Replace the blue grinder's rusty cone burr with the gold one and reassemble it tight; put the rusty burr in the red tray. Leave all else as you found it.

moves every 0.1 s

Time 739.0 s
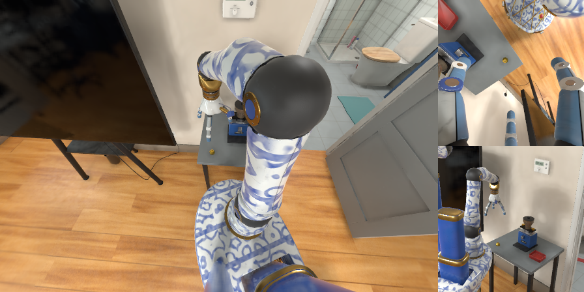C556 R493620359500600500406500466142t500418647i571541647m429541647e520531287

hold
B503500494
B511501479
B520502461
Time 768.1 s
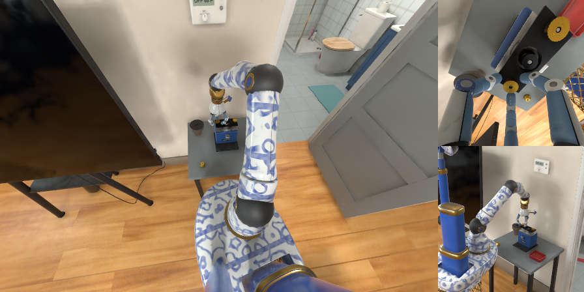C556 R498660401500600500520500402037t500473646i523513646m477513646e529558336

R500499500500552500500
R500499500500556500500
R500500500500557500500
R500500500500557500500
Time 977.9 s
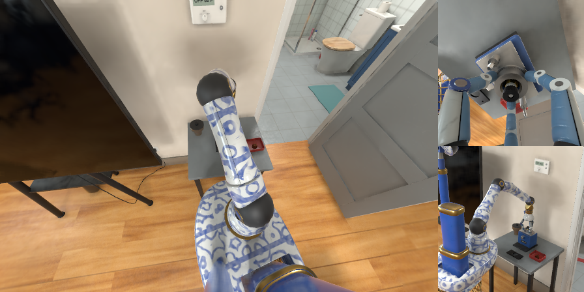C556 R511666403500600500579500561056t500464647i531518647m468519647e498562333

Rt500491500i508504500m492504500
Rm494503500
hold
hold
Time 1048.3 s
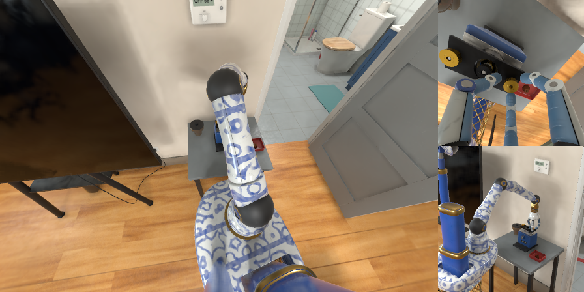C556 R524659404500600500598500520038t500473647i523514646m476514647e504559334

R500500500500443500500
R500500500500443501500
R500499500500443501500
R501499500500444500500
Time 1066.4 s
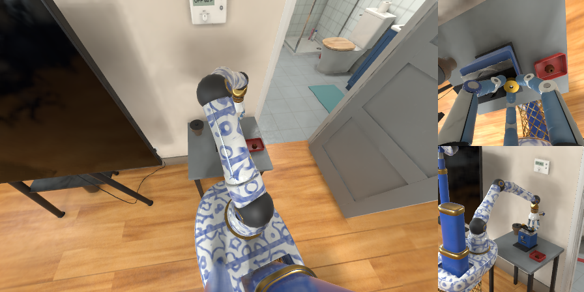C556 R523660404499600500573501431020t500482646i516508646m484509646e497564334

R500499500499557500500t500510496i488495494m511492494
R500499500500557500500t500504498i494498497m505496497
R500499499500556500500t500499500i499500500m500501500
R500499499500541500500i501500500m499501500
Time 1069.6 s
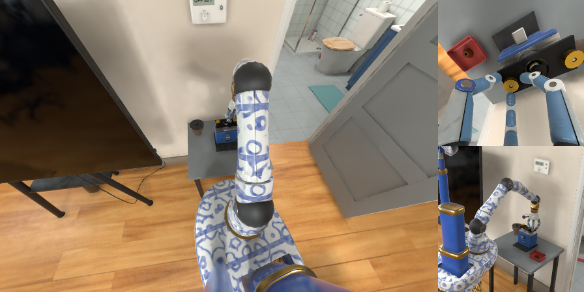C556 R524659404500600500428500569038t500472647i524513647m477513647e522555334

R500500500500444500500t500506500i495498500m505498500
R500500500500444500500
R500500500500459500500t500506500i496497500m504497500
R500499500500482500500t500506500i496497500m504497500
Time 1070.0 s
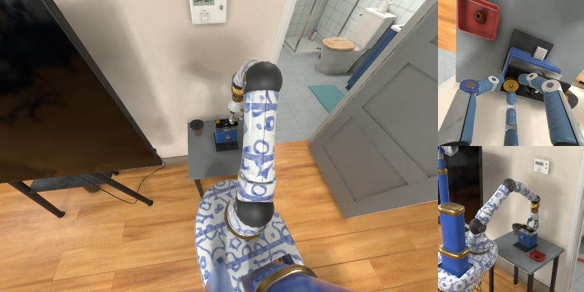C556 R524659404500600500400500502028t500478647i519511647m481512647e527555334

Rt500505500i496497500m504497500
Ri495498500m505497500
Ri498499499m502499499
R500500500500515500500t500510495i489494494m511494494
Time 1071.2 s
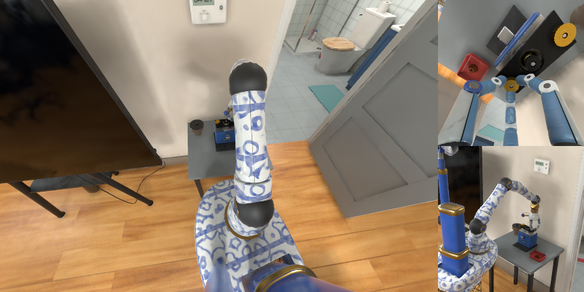C556 R524660404500600500478500598019t500483646i516509646m485508646e517556334

R499499500500551500500
R500499500500551500500
R500499501500551500500
R499499501500551500500
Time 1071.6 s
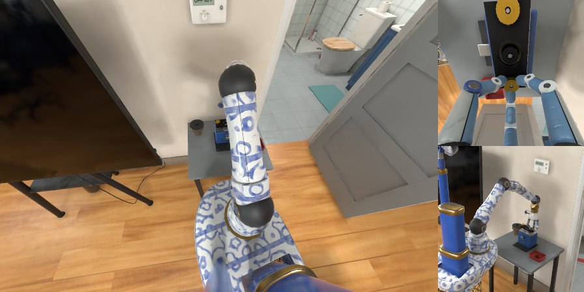C556 R524660404499600500551501586019t500483646i516509646m485508646e511557334

R499499501500551500500
R500499501500551500500
R500499501500552500500
R500499501500552499500
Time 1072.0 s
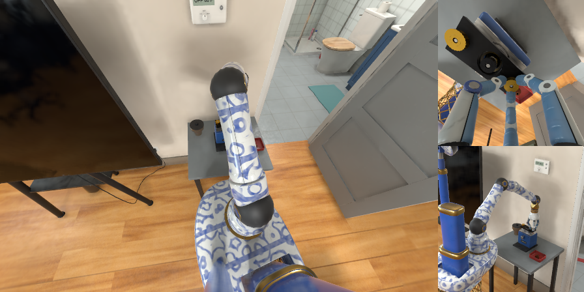C556 R524660404499600500596501529019t500483646i516509646m485509646e506559334

R500499501500551499500
R500499501501536500500
R501499501501517500500
Ri475491485m519482486
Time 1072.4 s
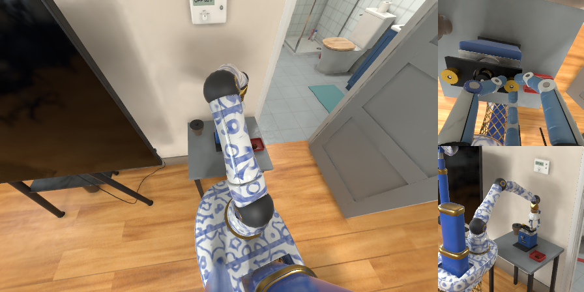C556 R523660404499600500597501478019t500483646i517505646m487512646e502560334

hold
Ri474493486m519481486
R501499500500509500500
R501499500500521500500e491505501
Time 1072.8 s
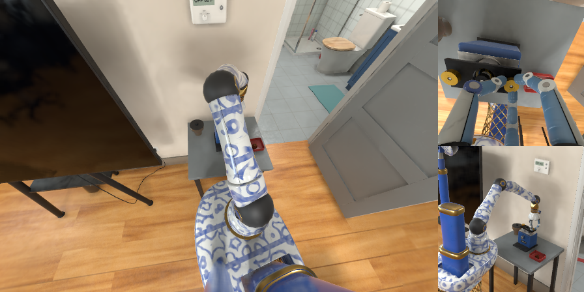C556 R524660404499600500596501473019t500483646i517505646m487512646e502561334

R500499500500520500500i474495486m518480485
hold
Ri473498486m517477485
hold
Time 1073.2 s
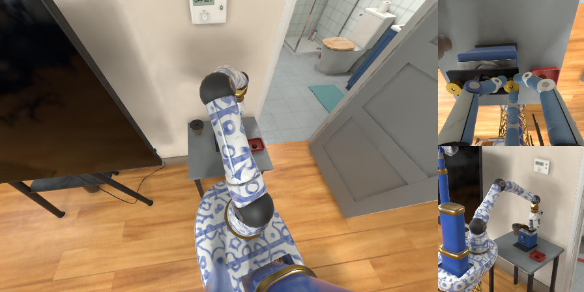C556 R524660404499600500590501457018t500483646i517504645m487513646e499562334

Ri473499486m516476485
hold
Rt501519490i472500486m516475485
R500498499
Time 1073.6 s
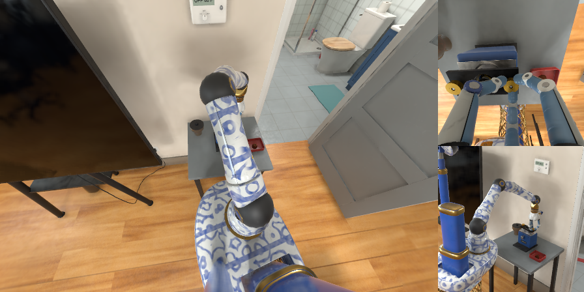C556 R524660404499600500590501457018t500483646i516505646m486512646e500562334

Rt501519490i472500486m516474485
hold
hold
Rt500513494i481498491m513484490
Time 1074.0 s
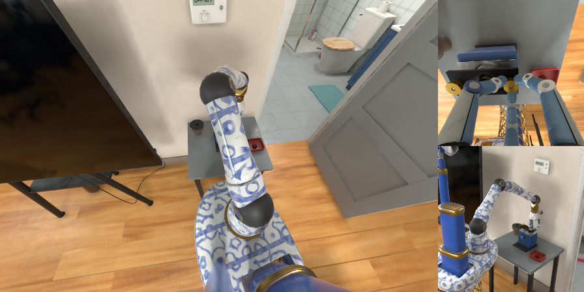C556 R524660404499600500590501457018t500483646i516506646m485511646e500562334

Rt500503499i496500499m504496499
Rt500499500i501500500m500501500
Rt500499500i501501500m499501500
Rt500498499i501501499m498501499
Rt500498499i501502499m498501499
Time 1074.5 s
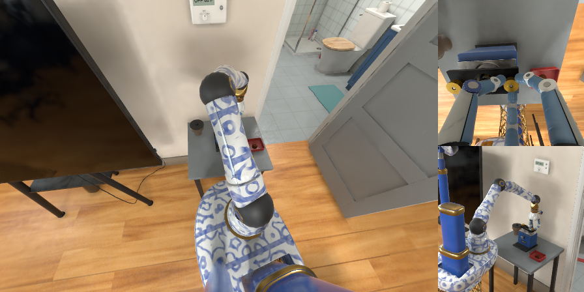C556 R524659404499600500590501457023t500481647i519506647m484513647e499562334

Rt500493500i504505500m494502500
Rt500493500i506508500m493502500
Ri505506500m494501500
Ri502504500m497500500
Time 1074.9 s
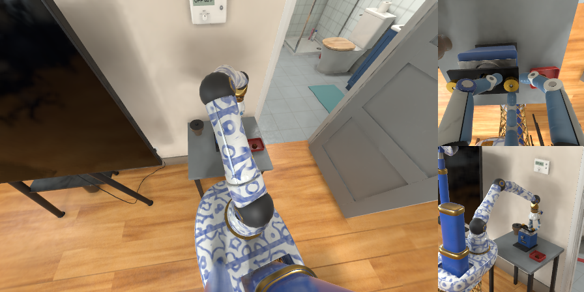C556 R524659404499600501590501456037t500474646i524512646m478515646e499562334

hold
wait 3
R501500500
hold
R500500500
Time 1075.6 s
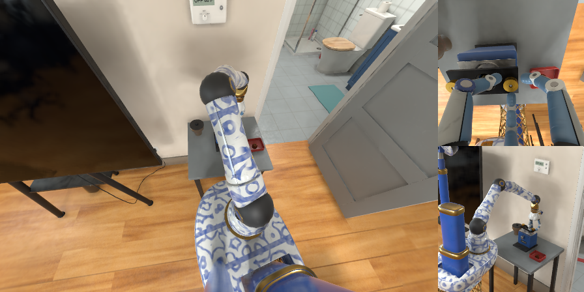C556 R524659404499600501590501456038t500473646i524514646m477514646e500562334

hold
hold
R500494500
R500487500t500496500i503502500m496501500
R497482501t500490500i508504500m492504500
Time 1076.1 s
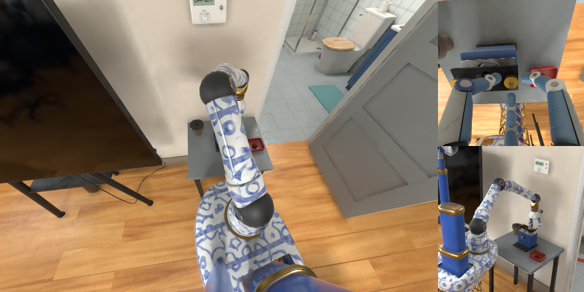C556 R524656404499600501590501456042t500471646i525515646m475515646e500561333

R490481502t500485500i512507500m487507500
R475487504t500483500i515508500m485509500
R460493506499499499500t500483500i516509500m484509500
R450498508t500482500i517510500m484509500
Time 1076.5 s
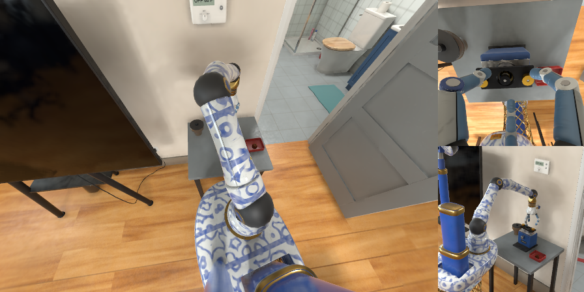C556 R511651406500600500590500457081t500451646i542524646m458524647e496560331

R446501509500498500500t500483500i516509500m484509500
R446503509
R446504508t500494500
R447507509500499500500
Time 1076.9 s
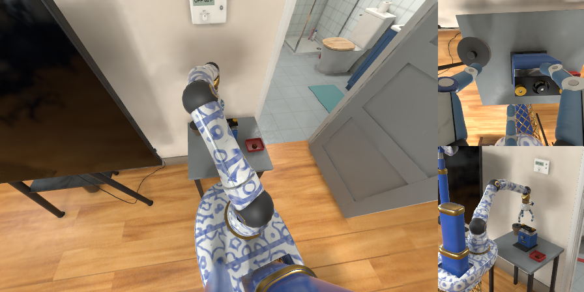C556 R491652409500600500591500458110t500437646i554531646m446531647e488566331

R447512509i501501500
R452523508500498501500
R458531506
R466536506
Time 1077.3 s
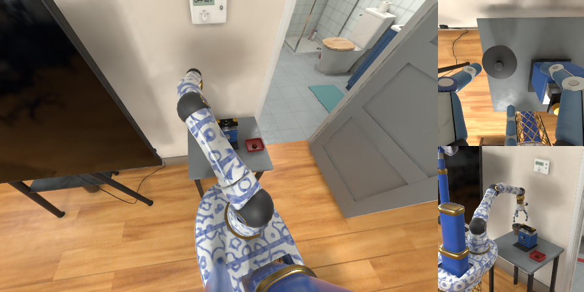C556 R471661412500600499592499460111t500436647i555532646m445532647e481577335

R472535505501499500500
R483528503
R492519501
R498510501
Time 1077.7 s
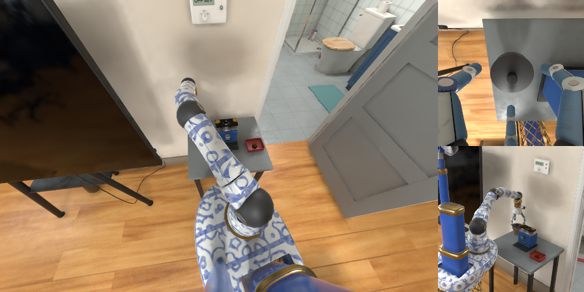C556 R462674413501600499592499461111t500436647i555532646m445532647e478587337

hold
hold
hold
R501500500
hold
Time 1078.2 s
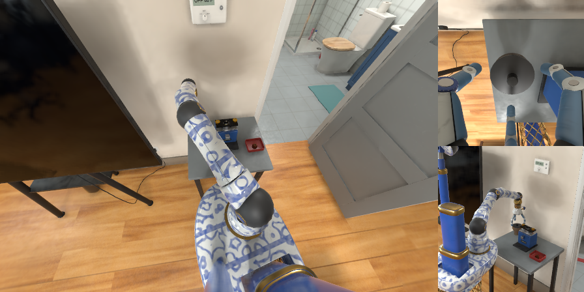C556 R462674414500600500592500461111t500436647i555532646m445532647e478587337

hold
hold
R501506501500499500500
R502514501
R502519501
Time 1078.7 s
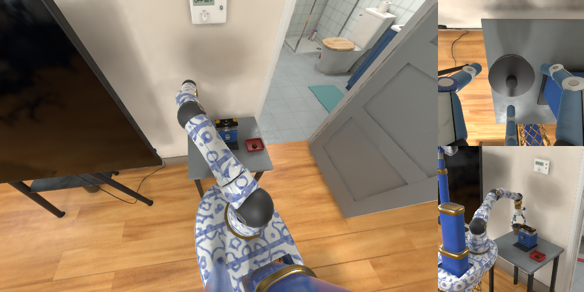C556 R463677414500600500593500462111t500436647i555532646m445532647e478589338

R501519500500500501500
R500515500
R500510500
R500505500
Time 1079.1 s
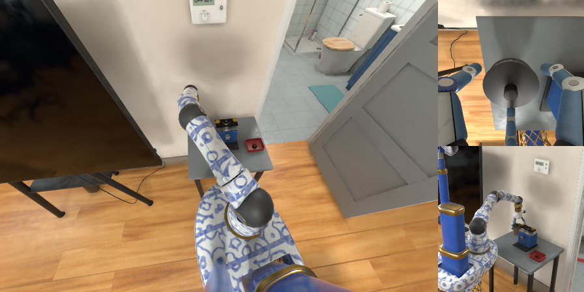C556 R463683414500600500592500462111t500436647i555532646m445532647e478592339

R500502500
hold
Rt500506500i495497500m504498500
hold
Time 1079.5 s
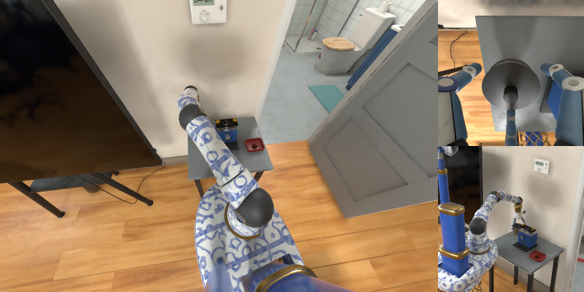C556 R463684414499600500592500462110t500437647i555532646m445532647e478592339

Rm504498500
Ri495497500m504497500
Ri495497500m504497500
Rt500501500i495497500m504497500
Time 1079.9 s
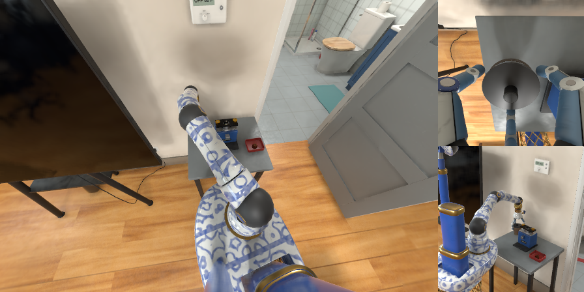C556 R463684414499600500593500462096t500442647i547527646m451528647e478592339

Rt500503500i495497500m505498500
Rt500504500i495497500m505498500
Rt500504500i495497500m505498500
Rt500503500i500500501m500501500
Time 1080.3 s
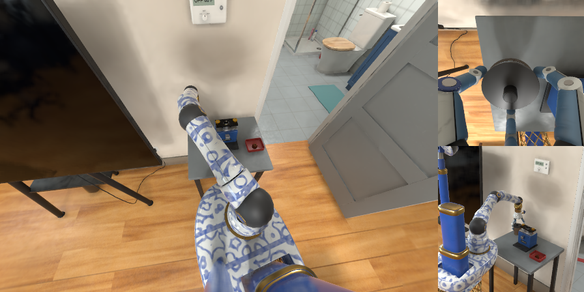C556 R463684414499600500593500462089t500446647i544525646m454526647e478592339

Rt500503500i500501500m499500500
Rt500504500
Rt500501500i499500500m501499500
Rt500508500i489493499m512493499
Rt500516498i479487496m522488497
Rt500522496i473484493m528484494
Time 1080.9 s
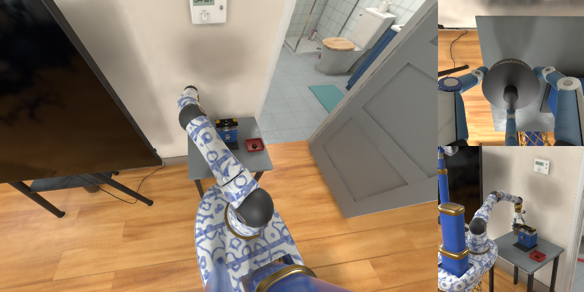C556 R463684414499600500593500462086t500449647i543525646m455526646e478592339

hold
Rt500521497i474485494
Rt500520497
Rm527485494
hold
R500496500
R500491500
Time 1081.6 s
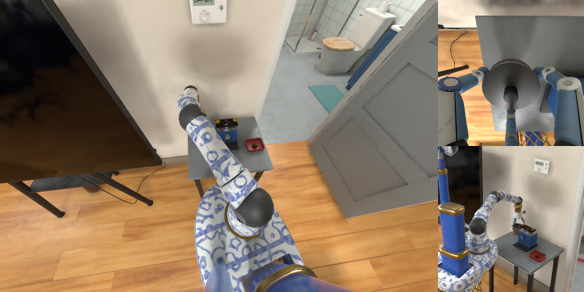C556 R463684414499600500592500462085t500450646i543525646m455526646e478592339

R501485500
R503480499
R506472498
R510464497e501479492
